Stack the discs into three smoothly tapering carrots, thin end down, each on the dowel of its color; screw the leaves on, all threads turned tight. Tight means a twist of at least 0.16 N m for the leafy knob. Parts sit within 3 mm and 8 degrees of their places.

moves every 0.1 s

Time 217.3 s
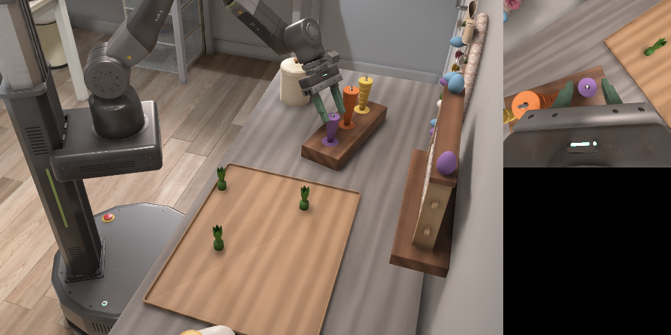C540 R557703540537582456424500436054e470591568

R498490498501500500500
R496482493502500501488
R491482482504500503500
R487489471507500506500
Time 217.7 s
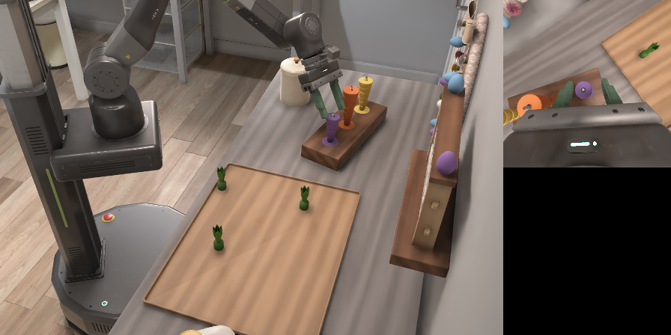C540 R555697537535584459424500435053e466588565

R483499462509500508500
R481508458510500509500
R481513457510500509500
R481514458510500509500
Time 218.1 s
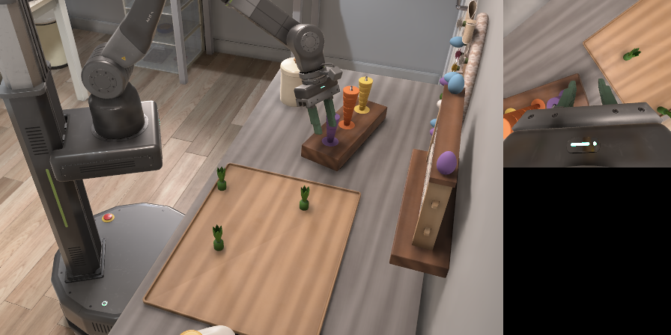C540 R548700519524593472424500436042e466587555

R480514458510500509500
R480514458510500509500
R481514458510500509500
R481514459510500509500
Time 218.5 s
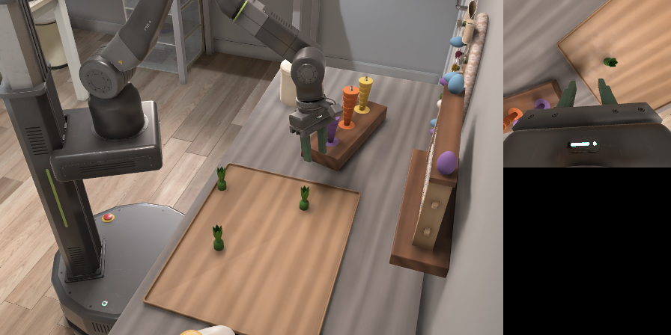C540 R539707500510599488424500436042e469591541

R483515465509500507500
R487515472507500506500
R491512481504500504500
R494508489502500502500
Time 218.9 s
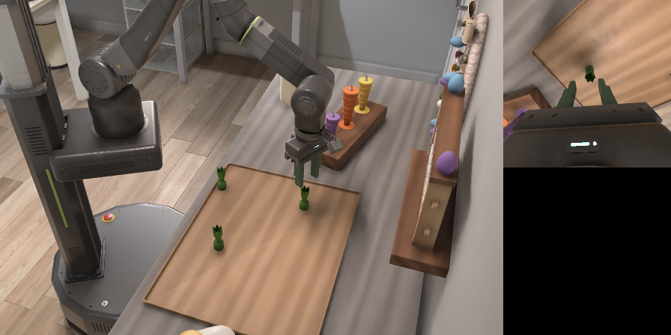C540 R534714486501600499424500436042e473598530

R496503496501500501500
R498501499
hold
hold
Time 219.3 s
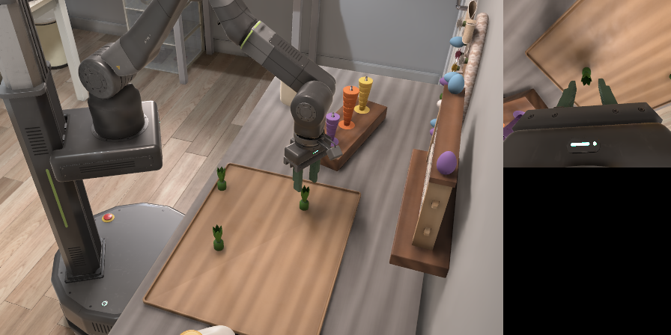C540 R533715485500600500424500436042e474599528

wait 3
R499498502
hold
R499499501
hold
hold
R500506500
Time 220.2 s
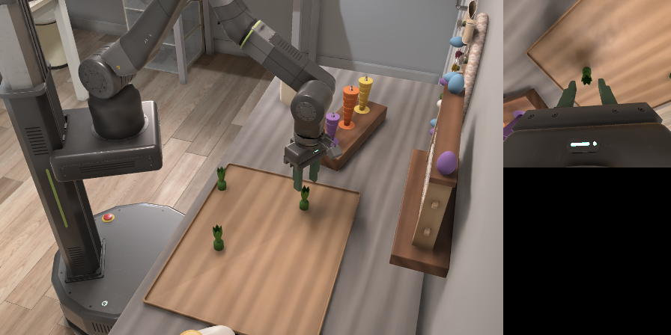C540 R533715485500600500424500436042e474599529

R500515500
R500526500
R500532500
R499530501
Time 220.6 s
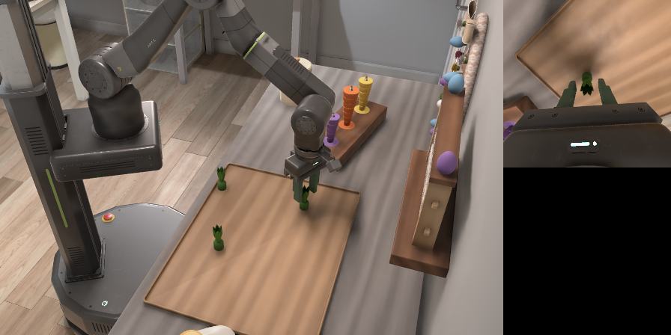C540 R534725485500600500424500436042e478604527

R499523501
R499514501
R499508500
R499503500
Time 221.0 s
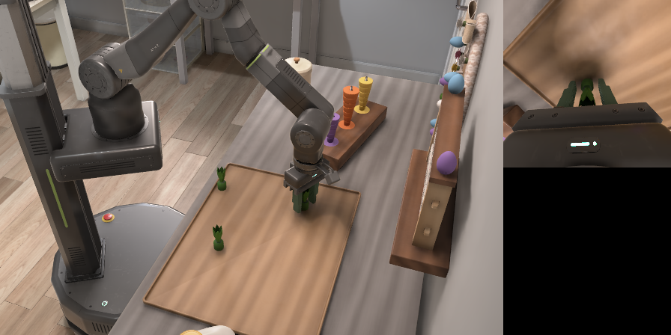C540 R534733485500600500424500436042e482608525

hold
R499499501500500500460
R499499501500500500460
R499499501500500500460
hold
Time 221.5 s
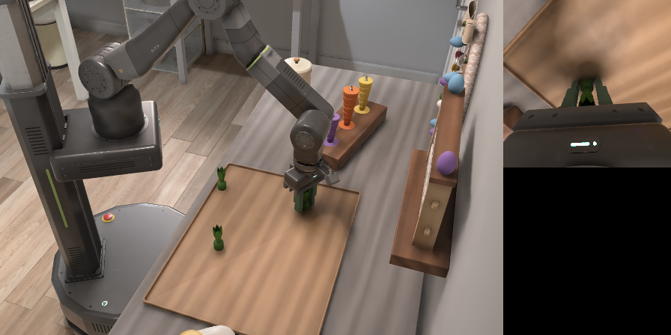C540 R534733485500600500424500436023e482609525

R499499501500500500477
hold
hold
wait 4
R499489501
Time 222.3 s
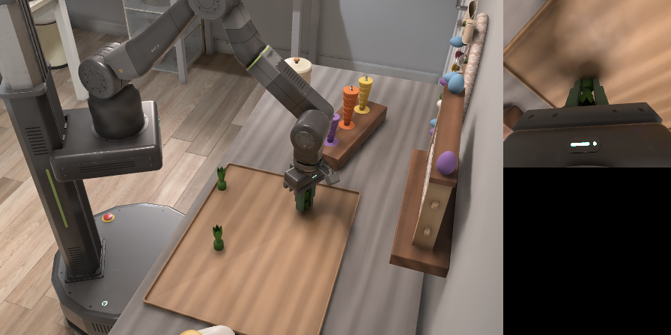C540 R534733485500600500424500436022e482609525

R500478502
R501468505500499500500
R503463511500497500500
R508464523500495500500
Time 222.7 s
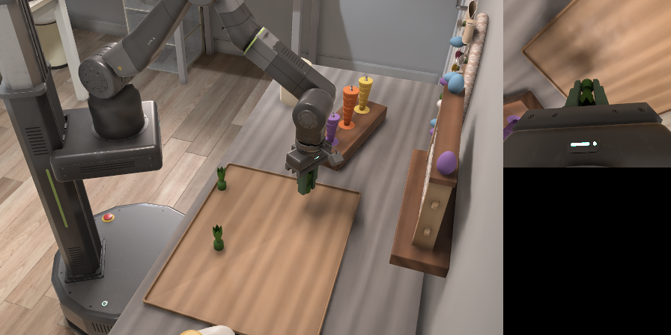C540 R535719489500600500426500433022e477602529

R512469534500493500500
R515474540500492500500
R516476542500491500500
R516477542500491500500
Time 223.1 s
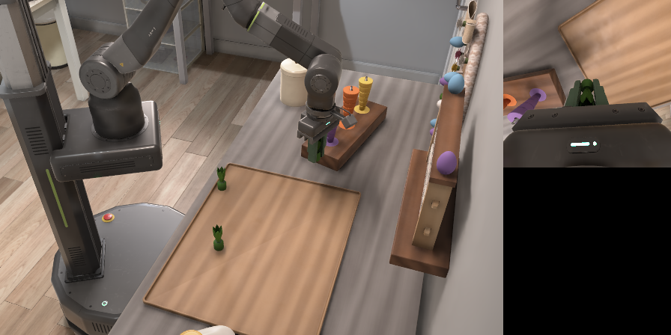C540 R541709504500600500433500425022e474596539

R515478542500491500500
R515478543500491500500
R516478543501491499500
R516478543501491500500
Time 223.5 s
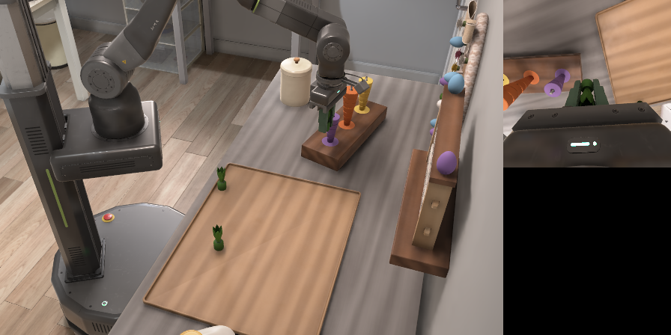C540 R549698525500600500446500416022e473593550

R515480542500491500500
R514487538500492500500
R511496531500494500500
R506505519501496500500
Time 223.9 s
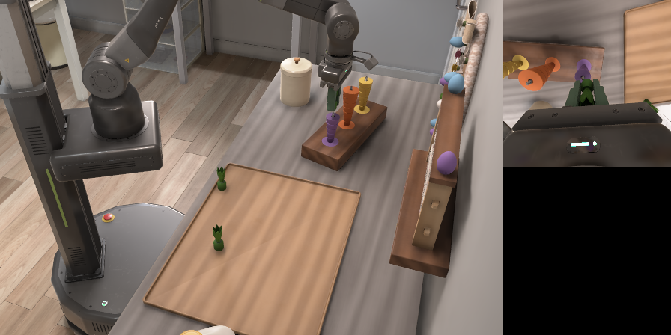C540 R555694541500600499455499410022e474593558

R503509509
R501507503500499499500
hold
hold
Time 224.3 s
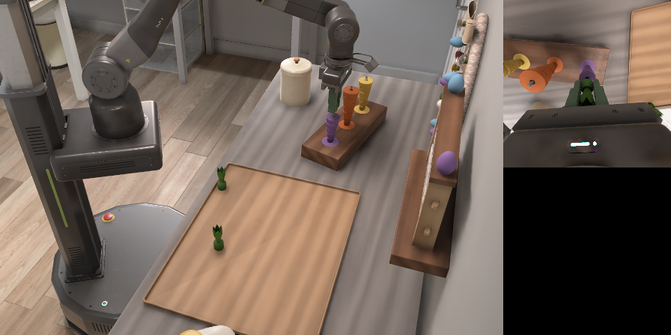C540 R556697542500600500457500410022e475594559

hold
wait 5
R499501499
R499503499
R499504500500499500500
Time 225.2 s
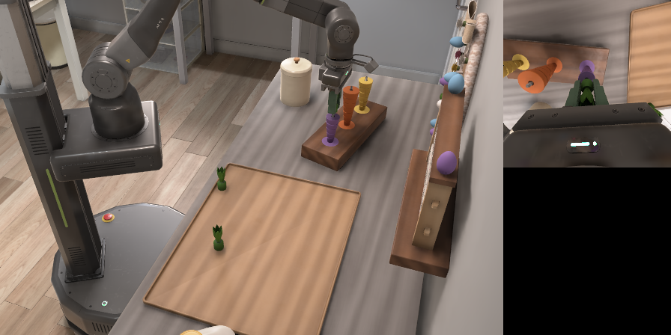C540 R556697541500600500457500410022e475595558

R499504501500498500500
R499504501500494500500
R499503500500490500500
R498502500500488500500
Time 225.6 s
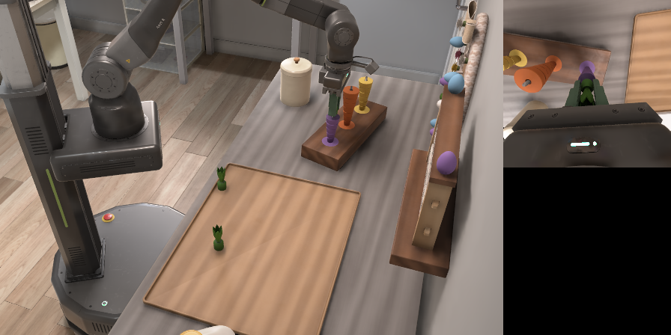C540 R556699541501600500465500406022e476595558

R498502500500489500500
R498501500500494501500
R498500501500498501500
hold
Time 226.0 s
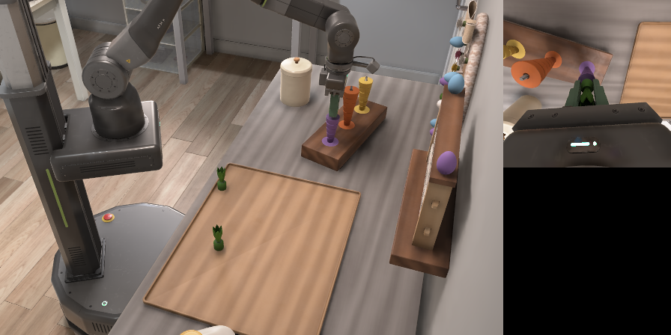C540 R556700541500600500475500403022e476596558

hold
R498502500500508500500
R498504500500517500500
R498503500500528500500
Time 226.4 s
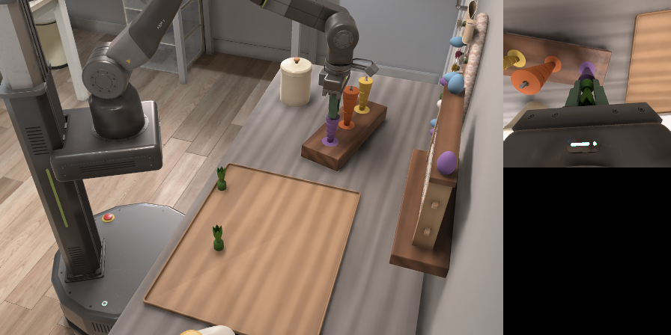C540 R556701541501600500458500409022e477596558

R498501501500539500500
R498501501500546500500
R498501501500550500500
R498501501500551500500
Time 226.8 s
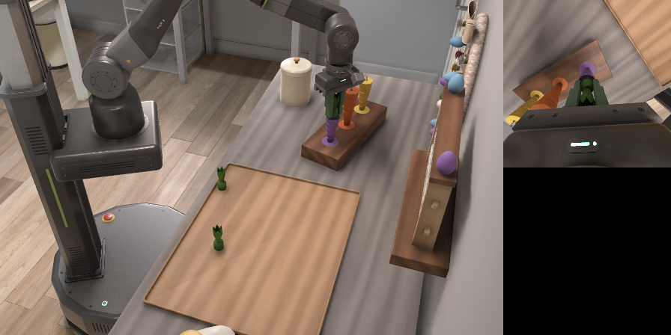C540 R556701541500600500409500458022e477596558

R498501501500552500500
R498501501500552500500
R499501501500552500500
R499501501500552500500
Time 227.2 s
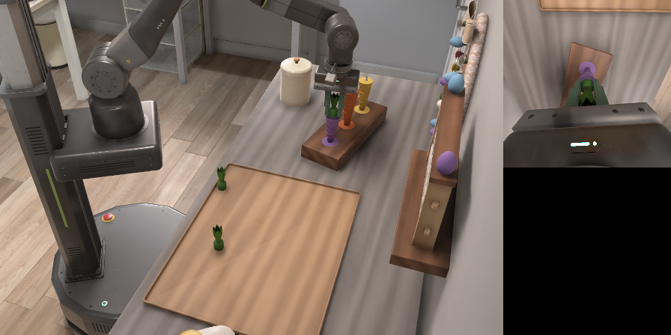C540 R556701541500600500406500534022e477596558

R499501501500552500500
R499501501500552500500
R500501501500551500500
R500501501500551500500
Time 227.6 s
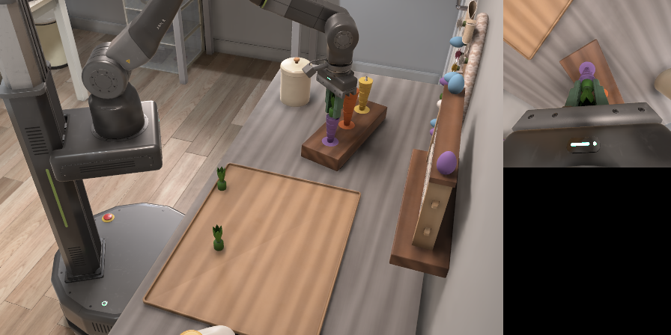C540 R555701541500600500457500590022e477596558

R500501501500552499500
R500501501500552499500
R500501500500552499500
R500501500500552499500
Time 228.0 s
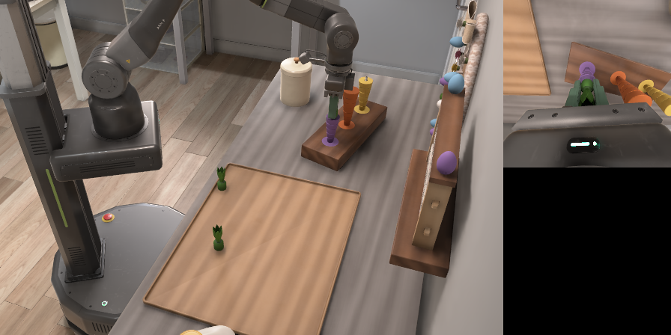C540 R555701542500600500534500594022e477596558

R500501500500552499500
R500501500500552499500
R500501499500552499500
R500501499500552499500
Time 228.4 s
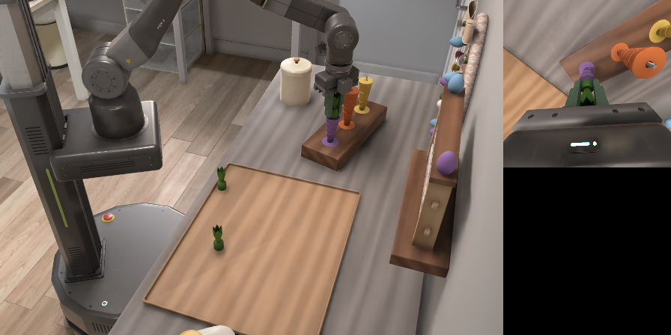C540 R556701542500600500590500543022e477596558

R500501499500552500500
R499501499500552500500
R499501499499552500500
R499501499499552500500
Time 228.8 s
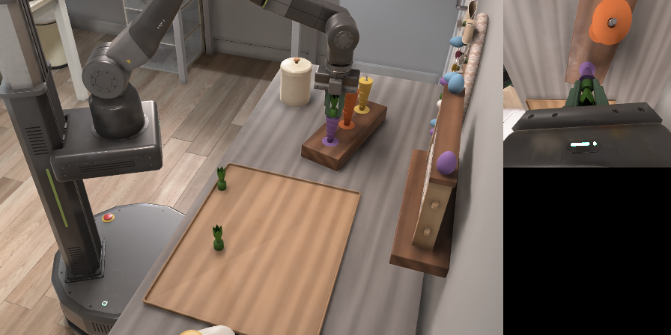C540 R556701542500600500594500466022e477596558

R499501499500552500500
R498501499500551500500
R498501499499550500500
R498501499500545500500
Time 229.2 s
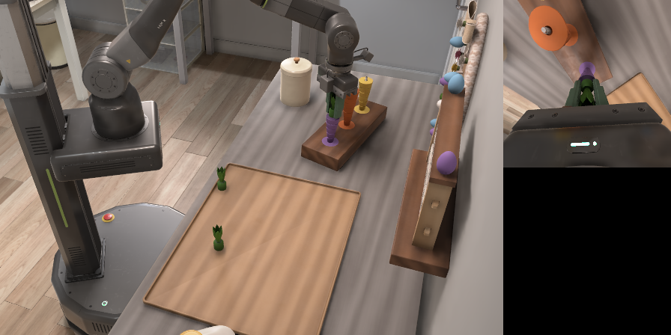C540 R556701542500600500552500415022e477596558

R498501499500536500500
R498501499500521500500
hold
hold
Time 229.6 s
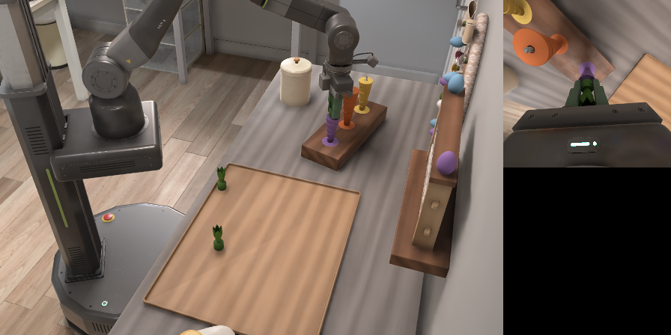C540 R556701542500600500521500402022e477596558

R499499500
hold
hold
hold
R499499500500500500512
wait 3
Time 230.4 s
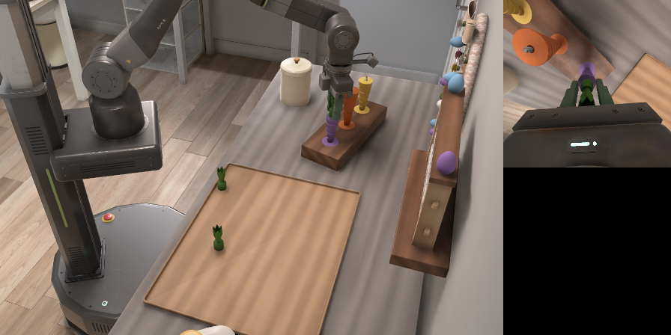C540 R556701542500600500521500402034e477596558

hold
R498499500500494500500
R497498500499485500500
R498498500499473500500
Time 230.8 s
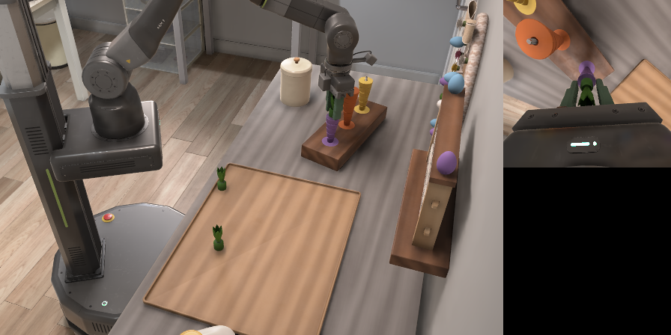C540 R556701541500600500537500407034e477596558

R499499501500462500500
R499500501500454500500
R499499500500449500500
R499499500500446500500
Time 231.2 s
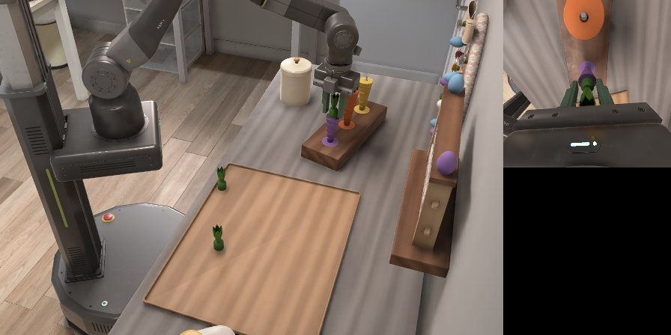C540 R556701541500600500589500455034e477596558

R499499500500446500500
R499499501500446500500
R499499500500446500500
R499499500500447500500
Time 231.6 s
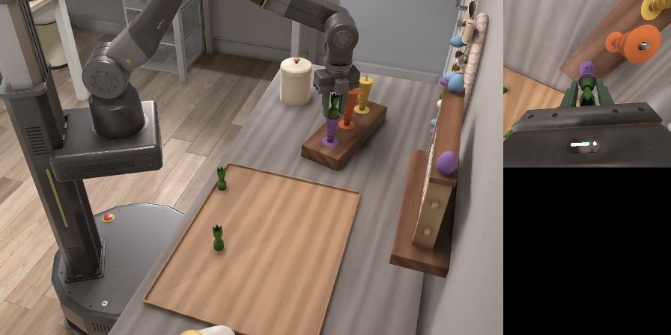C540 R556701541500600500594500535034e477596558

R499499500500447500500
R499499501500446500500
R499500501500446500500
R499500500500446500500
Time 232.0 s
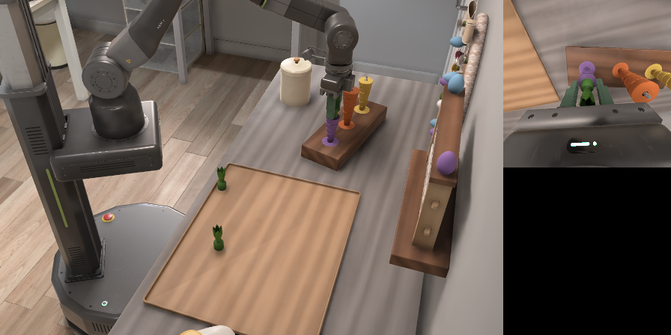C540 R556701542500600500538500592034e477596558

R499499500500446500500
R499499500500446500500
R499499500499447500500
R499499500499447500500
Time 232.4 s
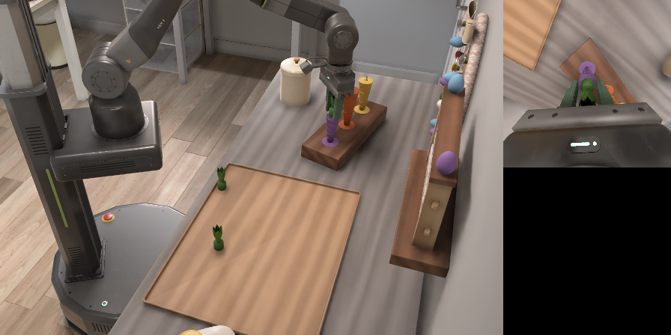C540 R556701541500600500458500591034e477596558

R499499501500446500500
R499499501500446500500
R499499500500446500500
R499499500500446500500
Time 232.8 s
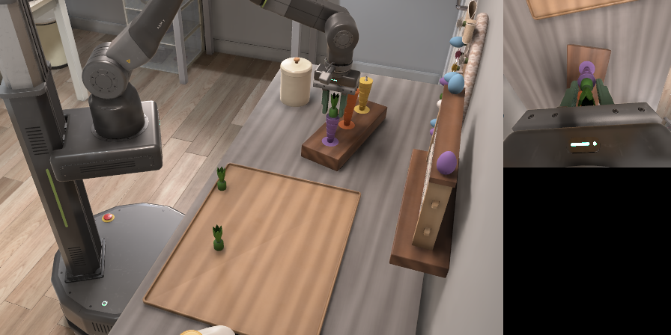C540 R556701541500600500405500530034e477596558

R499500500500447500500
R499500500500447500500
R499499500500446500500
R499499501500446500500
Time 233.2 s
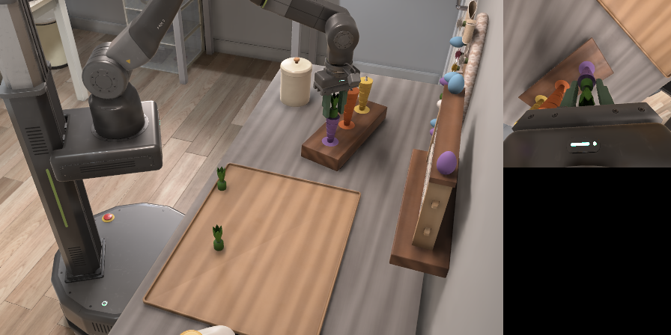C540 R556701541500600500413500451034e477596558

R499499501500447500500
R499499500500452500500
R499499500500460499500
R499499500500476499500
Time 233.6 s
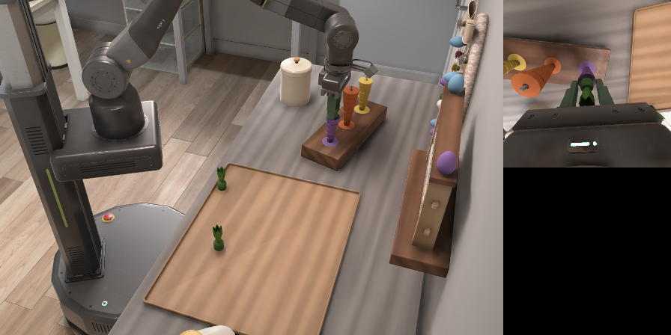C540 R556701541500600500462500408034e477596558

R499499500500491500500
hold
R499500501500500500466
R499499501
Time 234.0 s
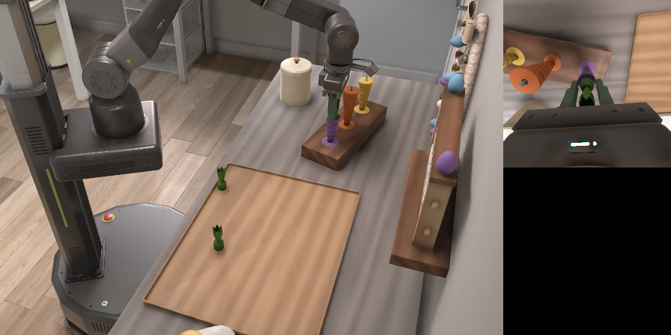C540 R556701541500600500465500406034e477596558

hold
R499499500
R499499500500501500500
R499499500500512500500
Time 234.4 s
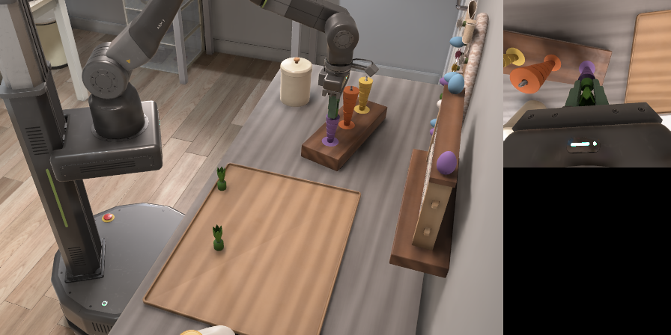C540 R556701542500600500462500407022e477596558

R499499500500527500500
R499499500500540500500
R499499500500548500500
R499499500500551500500
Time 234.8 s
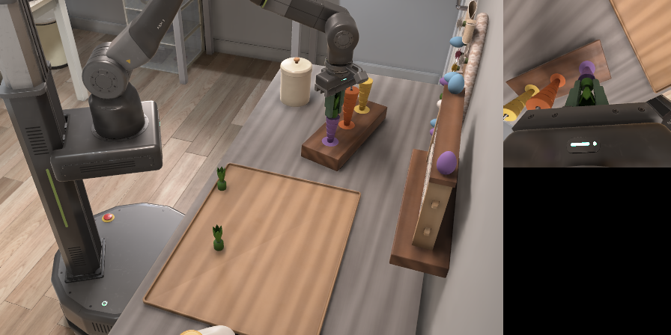C540 R556701542500600500420500440022e477596558

R499499500500551500500
R499499500500552500500
R499499500500552500500
R499499500500552500500
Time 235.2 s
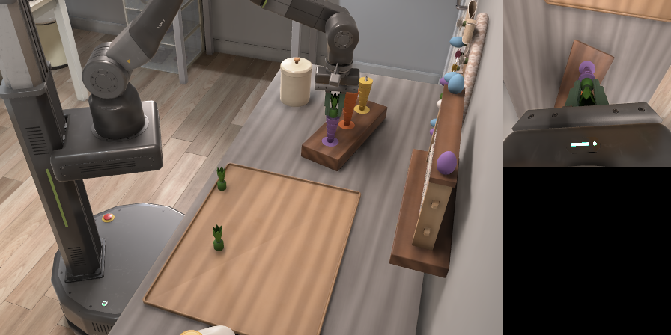C540 R556701542500600500403500524022e477596558

R498499500500552500500
R498499500500552500500
R498499500500552500500
R498499500500552500500
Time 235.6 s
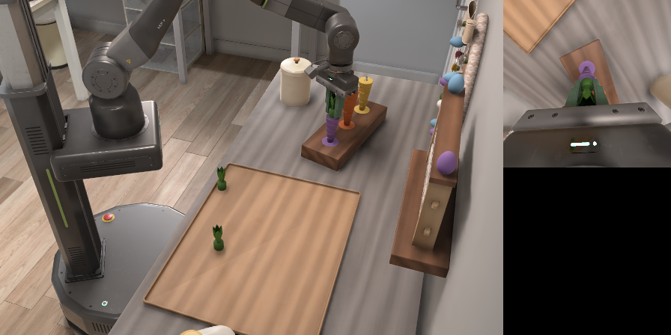C540 R556701542500600500450500586022e477596558

R498499500500552500500
R498499500500552500500
R498499500500552500500
R498499500500552500500
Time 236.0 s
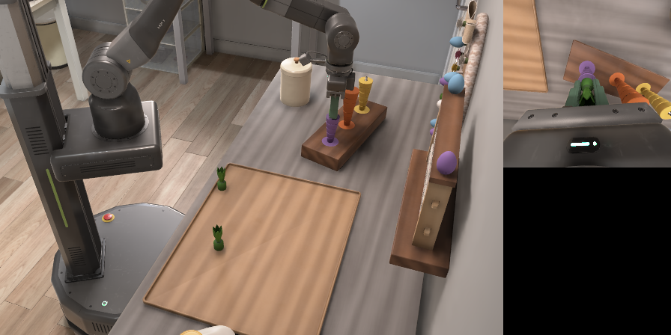C540 R556701541500600500527500596022e477596558

R498499500500552500500
R498499500500552500500
R498499501500552500500
R498500501500552500500
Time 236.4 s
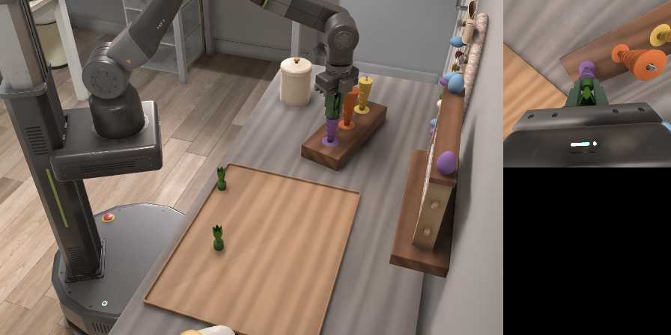C540 R556701541500600500588500548022e477596558

R498500501500552500500
R498500501500552500500
R498500501500552500500
R498500501500552500500
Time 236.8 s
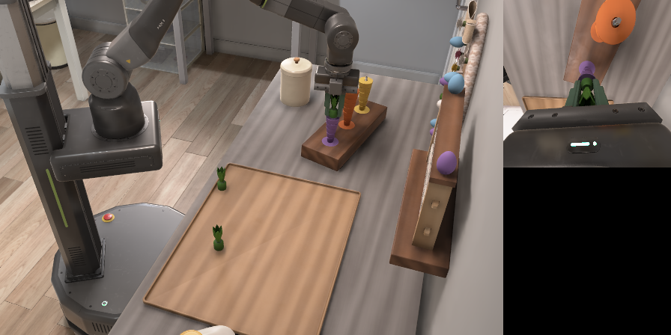C540 R556701541500600500598500480022e477596558

R499500501500552500500
R499500501500552500500
R499500501500552500500
R499500501500546500500
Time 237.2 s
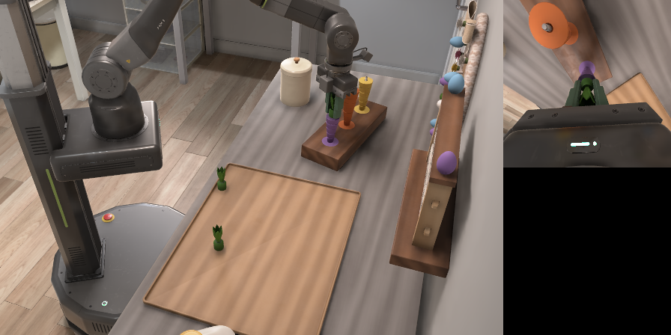C540 R556701541500600500546500411022e477596558

R499500501500538500500
R499500500500524500500
hold
hold
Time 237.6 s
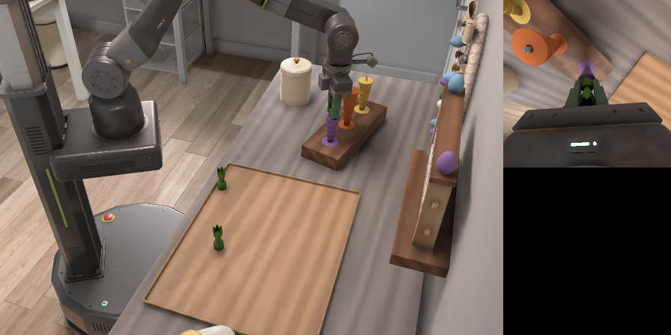C540 R556701541500600500519500402022e477596558

R499500500500500500512
hold
hold
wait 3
R499498501500499500500
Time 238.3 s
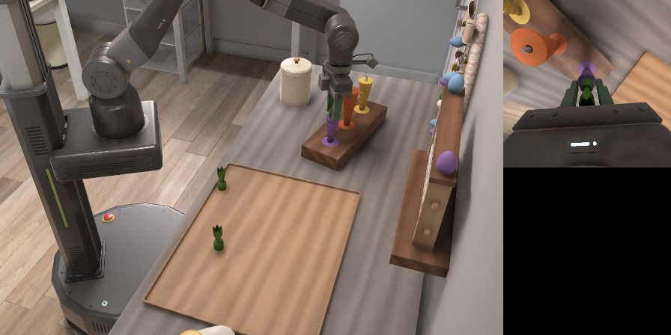C540 R556701541500600500519500402034e477596558

R499498501500488500500
R499499500500473500500
R499499500500461500500
R499499500500453500500
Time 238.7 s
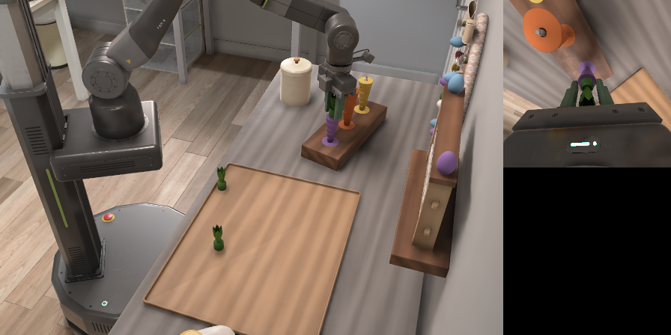C540 R556701541500600500553500415034e477596558

R499499501500449500500
R499500501500448500500
R499499500500448500500
R499499500500448500500
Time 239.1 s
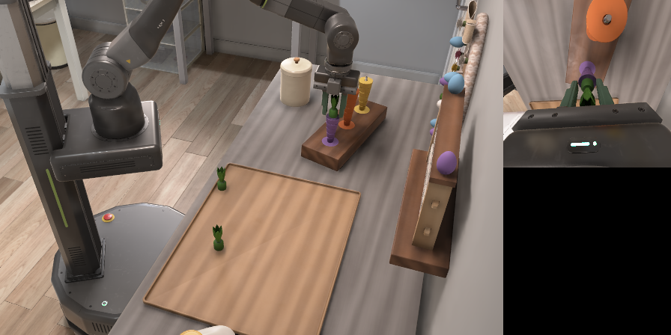C540 R556701542500600500595500469034e477596558

R499499500500448500500
R499499500500448500500
R499499500500448500500
R499499500500448500500
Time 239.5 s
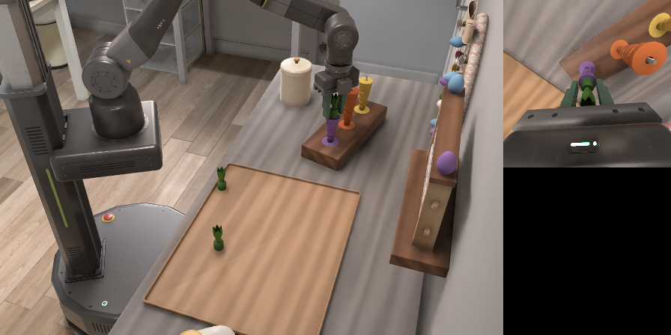C540 R556701541500600500584500555034e477596558

R499499500500448500500
R499499501500448500500
R499500501500448500500
R499500500500448500500
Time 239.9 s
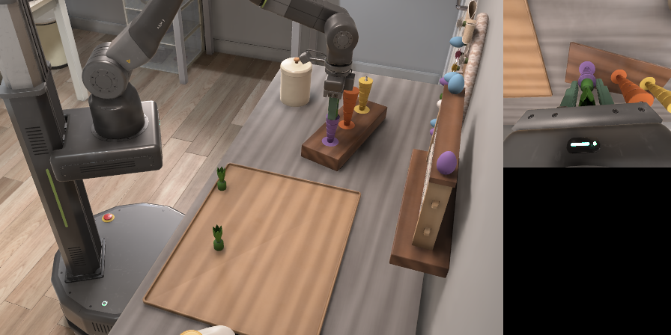C540 R556701542500600500519500598034e477596558

R499499500500448500500
R499499500500448500500
R499499501500448500500
R499499500500448500500
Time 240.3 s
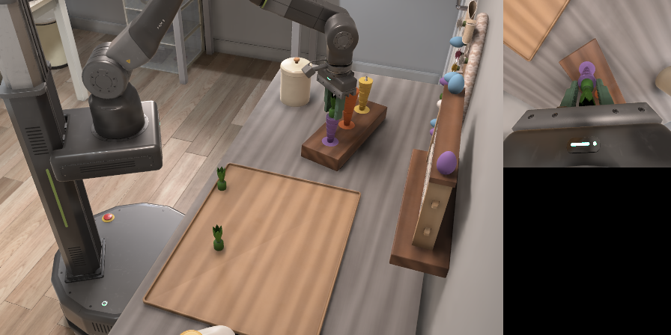C540 R555701541500600500443500582034e477596558

R499499500500448500500
R499499500500448500500
R499499501499448500500
R499500501499448499500
